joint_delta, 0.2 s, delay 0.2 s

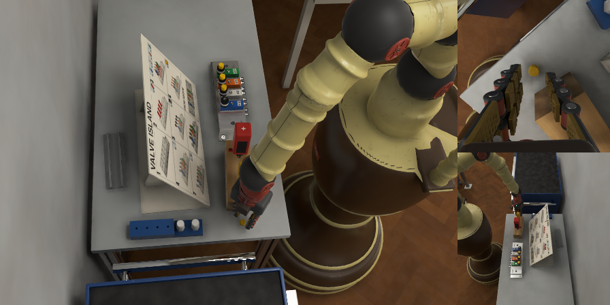R joints -25 15 45 100 -1 19 -27, 442 190 57, 0 0 -100, 79 -61 0, 31. Torso joints 313. Base. Camera 616 617 1280, -11 -45 -89, -99 10 7

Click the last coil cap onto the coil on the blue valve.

R501508503495500494500500
